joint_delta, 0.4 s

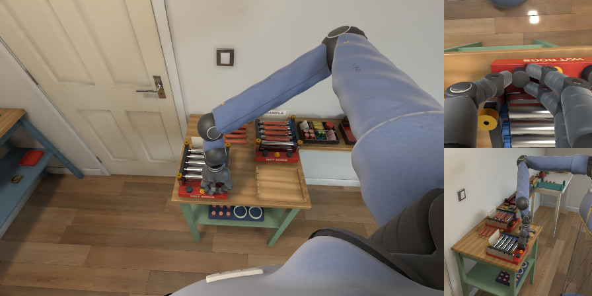R joints 85 35 -119 123 -65 -20 113, 530 -144 65, 0 -1 -100, 47 88 0, 18, tips 0 -20 176, 15 21 178, -15 21 178. Torso joints 878. Base. Head -19 51. Camera 129 -31 867, 59 -20 -78, -33 -94 0

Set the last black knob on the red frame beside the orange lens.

R500499500499500500500505t500497500i500503500m500503500 B500500500
